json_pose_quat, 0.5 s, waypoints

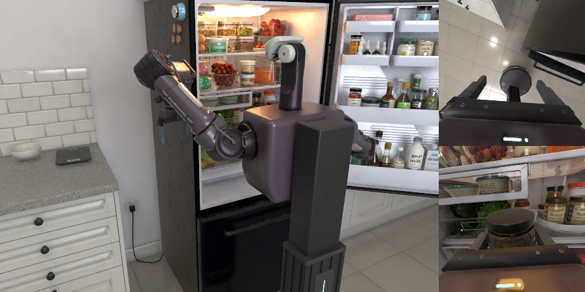R 601 -217 1126, 100 9 -1, 9 -100 0, 83. L 456 250 1149, 0 0 -100, 29 -96 0, 110. Camera -762 672 1572, 84 -43 -34, -46 -89 0
{"right": {"position": [0.601, -0.217, 1.126], "rotation": [0.030, -0.710, -0.031, -0.702], "gripper": 0.083}, "left": {"position": [0.456, 0.250, 1.149], "rotation": [0.001, -0.989, -0.147, 0.001], "gripper": 0.110}}

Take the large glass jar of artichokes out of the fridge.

{"right": {"position": [0.514, -0.063, 1.086], "rotation": [0.175, -0.686, -0.176, -0.684], "gripper": 0.073}, "left": {"position": [0.456, 0.251, 1.134], "rotation": [0.000, -0.995, 0.101, 0.002]}}
